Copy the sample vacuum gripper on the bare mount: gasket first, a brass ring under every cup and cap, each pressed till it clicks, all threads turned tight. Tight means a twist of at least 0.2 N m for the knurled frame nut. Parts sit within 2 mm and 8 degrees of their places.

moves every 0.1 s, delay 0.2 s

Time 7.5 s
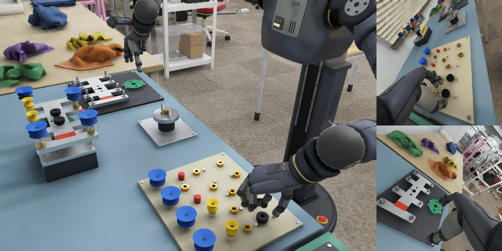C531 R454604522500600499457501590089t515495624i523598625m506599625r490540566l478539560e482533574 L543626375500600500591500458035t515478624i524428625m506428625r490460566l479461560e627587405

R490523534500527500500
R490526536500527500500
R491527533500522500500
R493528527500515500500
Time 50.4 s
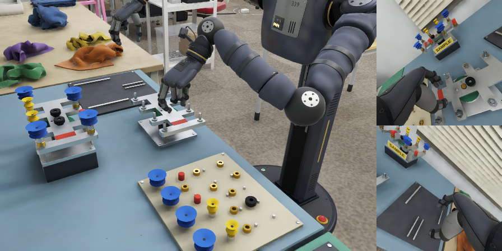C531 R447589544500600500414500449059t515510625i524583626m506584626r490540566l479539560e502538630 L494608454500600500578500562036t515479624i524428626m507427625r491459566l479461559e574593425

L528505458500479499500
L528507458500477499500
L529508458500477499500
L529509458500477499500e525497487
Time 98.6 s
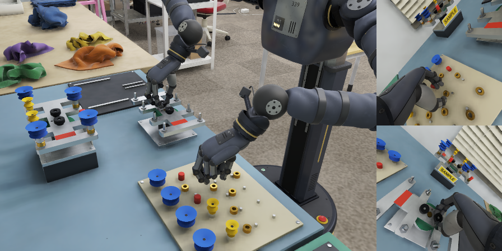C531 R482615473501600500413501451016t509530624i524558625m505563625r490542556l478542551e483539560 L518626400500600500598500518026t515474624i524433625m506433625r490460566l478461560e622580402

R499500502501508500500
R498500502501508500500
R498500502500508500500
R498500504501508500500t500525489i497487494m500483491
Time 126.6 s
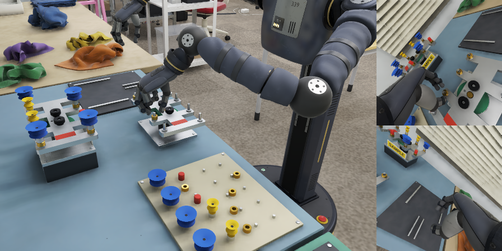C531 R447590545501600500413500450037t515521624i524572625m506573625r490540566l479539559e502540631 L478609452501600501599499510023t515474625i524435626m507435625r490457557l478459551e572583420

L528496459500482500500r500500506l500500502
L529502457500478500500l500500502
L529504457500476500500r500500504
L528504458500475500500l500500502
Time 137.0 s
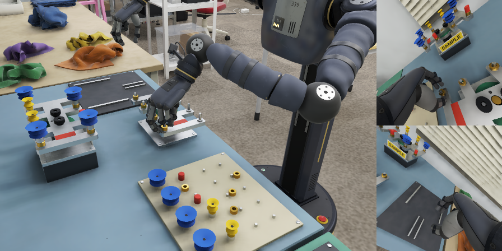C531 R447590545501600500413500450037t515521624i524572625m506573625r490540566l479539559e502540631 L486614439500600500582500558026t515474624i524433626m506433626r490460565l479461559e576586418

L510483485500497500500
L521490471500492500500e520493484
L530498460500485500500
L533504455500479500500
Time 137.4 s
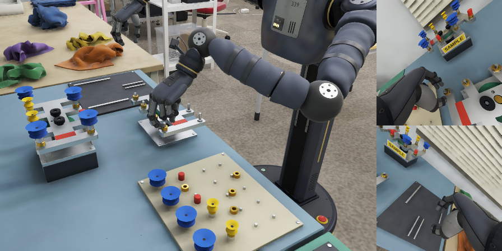C531 R447590545501600500413500450037t515521624i524572625m506573625r490540566l479539559e502540631 L488610436500600500581500559026t515474624i524433626m506433626r490460566l479461560e578584416

L534508455500475500500
L533511457500473500500
L532512457500471499500
L532513456500471499500e519501494
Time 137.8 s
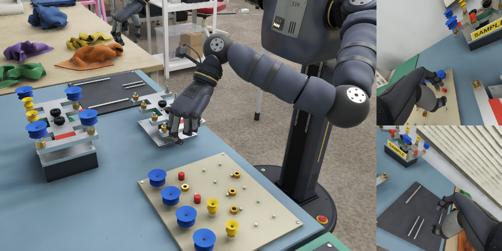C531 R447590545501600500413500450037t515521624i524572625m506573625r490540566l479539559e502540631 L501611418500600500560500580026t515474624i524433626m506433626r490460566l479461560e590584410

L532515457500472500500e519500494
L532516457499473500500
L530516460499477499500
L526515465500482499500
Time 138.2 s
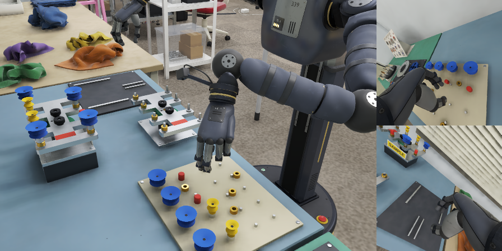C531 R447590545501600500413500450037t515521624i524572625m506573625r490540566l479539559e502540631 L515616399499600501522499598026t515474624i524433626m506433626r490460566l479461560e599585407

L520514474500488500500
L513513483499494500500
L507509491499497500500
L503504497
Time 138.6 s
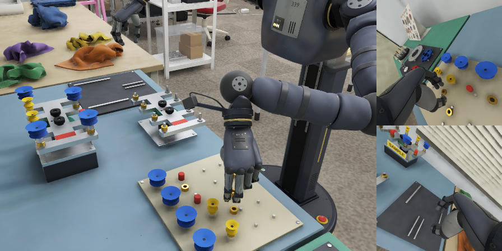C531 R447590545501600500413500450037t515521624i524572625m506573625r490540566l479539559e502540631 L526623383500600501494499600026t515474624i524433626m506433626r490460566l479461560e605587406

hold
L500500500
hold
hold
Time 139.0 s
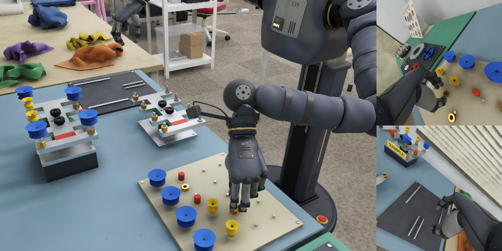C531 R447590545501600500413500450037t515521624i524572625m506573625r490540566l479539559e502540631 L528625381499600500491500600026t515474624i524433626m506433626r490460566l479461560e607587406

L500508501501500499500
L500516501
L500518501
L500514500
L500508501
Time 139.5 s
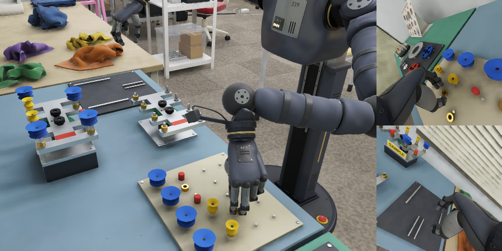C531 R447590545501600500413500450037t515521624i524572625m506573625r490540566l479539559e502540631 L528629381501600501491499600026t515474624i524433626m506433626r490460566l479461560e606588407

L500503501
Li500499500
hold
Lt500496500i500505500m500505500
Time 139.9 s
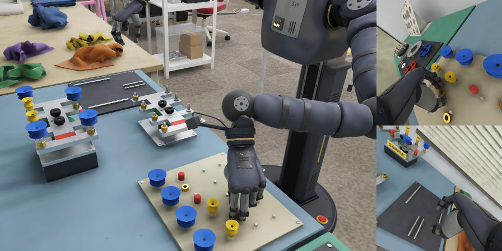C531 R447590545500600500413500450037t515521624i524572625m506573625r490540566l479539559e502540631 L528632381500600500491500600026t515474624i524433625m506433625r490460566l479461560e607590407

hold
Lt500496500i500506500m500506500
Lt500496500i500507499m500506499
Li500507499m500506499
Lt500496500i500506500m500505500
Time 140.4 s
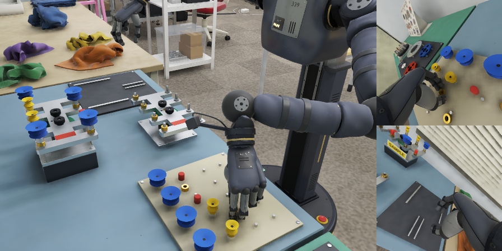C531 R447590545500600500413500450037t515521624i524572625m506573625r490540566l479539559e502540631 L528632381500600500491500600017t515470624i524437626m506439626r490460566l479461560e607590407

Lt500501500i499500500m500501500
Lt501496499i499501499m500502499r500500499l500500499
Lt501491497i499503498m500503498r500500497l501500497
hold
Lm500504498r500500497l501499497
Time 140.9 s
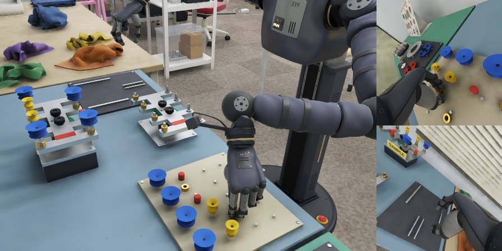C531 R447590545500600500413500450037t515521624i524572625m506573625r490540566l479539559e502540631 L528632381500600500491500600012t515469624i524441625m506442625r490460566l479461559e607590407

L500501500r500500497l501500497e501496498
L500498500
L500495500r500500497l500500498
L500491500
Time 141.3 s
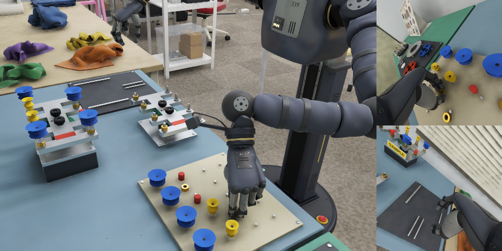C531 R447590545500600500413500450037t515521624i524572625m506573625r490540566l479539559e502540631 L528632381500600501491499600011t515467624i524442625m507442625r491460562l479461556e607589407

L499486503500501500500r500500497l500500498
L497482509500502500500
L491481522500504500500r499499498l500499498
L486482536500507500500
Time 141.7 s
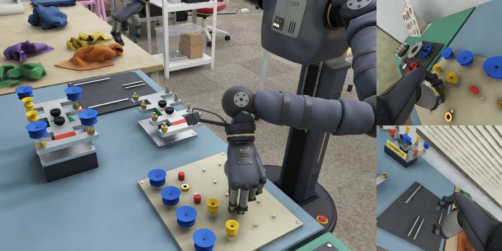C531 R447590545501600500413500450037t515521624i524572625m506573625r490540566l479539559e502540631 L528629382500600501492499600011t515467624i524442625m507442625r491460559l479461553e606588406

L483483544500510500500
L482485547500511500500r500498499l500499499
L481488548500512500500e479502507
L481489548501513500500e478500507
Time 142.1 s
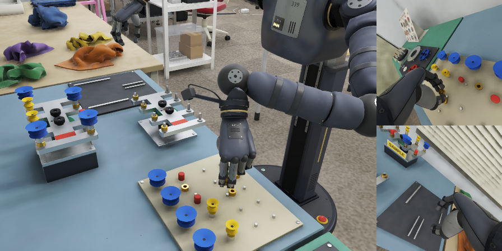C531 R447590545501600500413500450037t515521624i524572625m506573625r490540566l479539559e502540631 L523621395500600500501500600011t515467624i524442625m507442625r490460557l479460551e602588407

L481488548501514500500
L482488549500514500500
L481488549500515500500e474499511
L481489549501515500500e473494510
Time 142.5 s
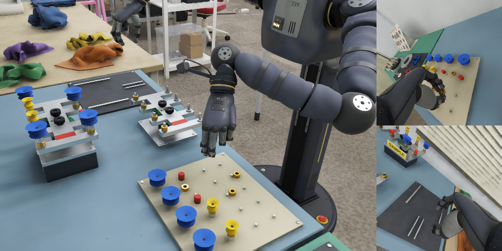C531 R447590545501600500413500450037t515521624i524572625m506573625r490540566l479539559e502540631 L515615417500600500521500598011t515467624i524442625m507442625r490458556l478459551e592589411

L481490548501515500500e473493511
L481491548500515500500e472489511
L481493549500515500500e471480508
L481494549501515501500e471472507
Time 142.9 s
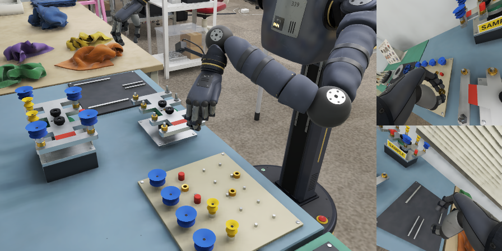C531 R447590545501600500413500450037t515521624i524572625m506573625r490540566l479539559e502540631 L507611438500600500542500591011t515467624i524442625m507442625r490458556l478459551e580587416

L482495549501515500500e471468508
L482495549501514500500e470474515
L481495549501513500500e471486522
L481496550501513500500e472487525
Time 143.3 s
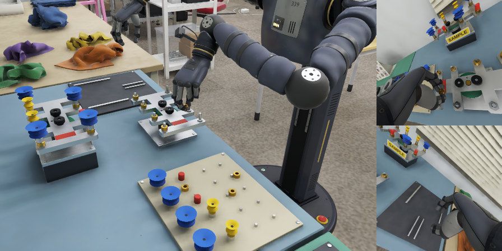C531 R447590545500600500413500450037t515521624i524572625m506573625r490540566l479539559e502540631 L499608460500600500561500579011t515467624i524442625m507442625r490458556l478459551e567576420

L482496549500512500500e473484526
L482496547500511501500e476488527
L484497542500509501500e480494527
L487499535501507500500
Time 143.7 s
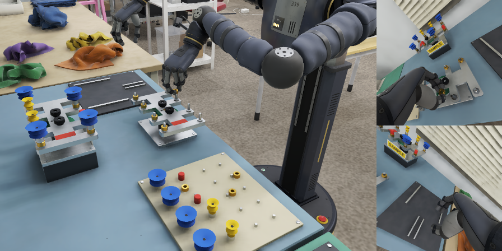C531 R447590545500600500413500450037t515521624i524572625m506573625r490540566l479539559e502540631 L491606481501600500575499566011t515467624i524442625m507442625r490458556l478459551e555569431

L491503525501504500500
L494506515
L497504507
hold
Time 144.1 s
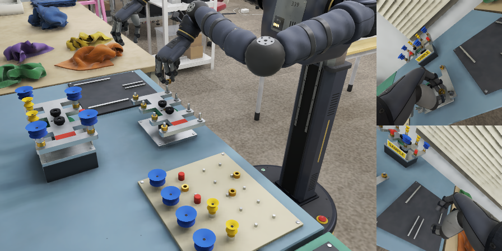C531 R447590545501600500413500450037t515521624i524572625m506573625r490540566l479539559e502540631 L485606497501600501582499558011t515467624i524442625m507442625r490458556l478459551e547567442

hold
hold
hold
L500501499
L500503499
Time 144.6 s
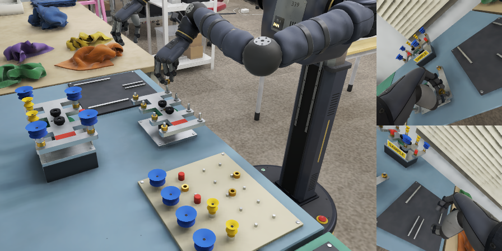C531 R447590545501600500413500450037t515521624i524572625m506573625r490540566l479539559e502540631 L484607498500600501582499558011t515467624i524442625m507442625r490458556l478459551e547568444

L500505499
L500506499
L500506500
L500505500
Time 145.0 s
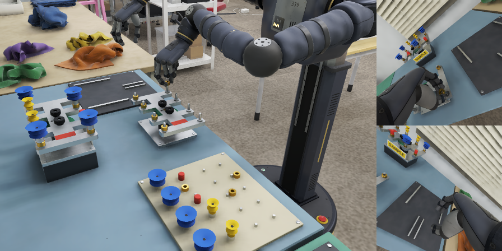C531 R447590545501600500413500450037t515521624i524572625m506573625r490540566l479539559e502540631 L484609498500600501582499558011t515467624i524442625m507442625r490458556l478459551e547569443

L500505500
L500505500
L500505500
L500505500
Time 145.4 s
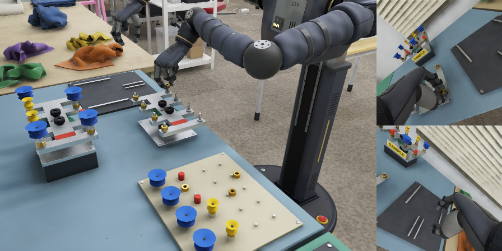C531 R447590545501600500413500450037t515521624i524572625m506573625r490540566l479539559e502540631 L484611498501600501582499558011t515467624i524442625m507442625r490458556l478459551e547570444

L500506499t499492498i500503500m499505498r500499499l500499500
L500506499
L501504499
L501502500
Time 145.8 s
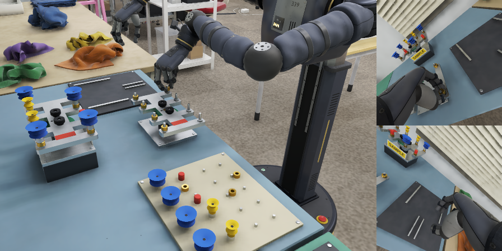C531 R447590545501600500413500450037t515521624i524572625m506573625r490540566l479539559e502540631 L484614498500600501582499558011t515468624i524442625m506442625r490457556l478458551e548571444

L500501500
hold
hold
Lt500496499i499501499m500502499
